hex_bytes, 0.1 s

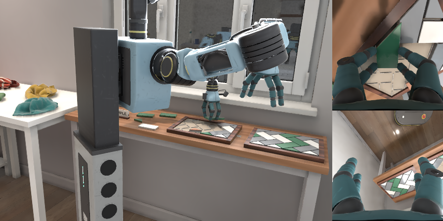R 323 231 968, 0 100 0, -53 0 85, 112, tips 19 -66 131, 19 66 131, -19 66 131, -19 -66 131. L 241 451 1447, 2 100 -7, 32 -7 -94, 39, tips 19 27 131, 19 -28 131, -19 -28 131, -19 28 131. Base. Camera 506, 1 28 96, 100 -3 0

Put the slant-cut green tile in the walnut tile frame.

8008008008008008000008008008008008008008008008008008008008047FC832800800800C78800800800800800800800800800800800800800800800
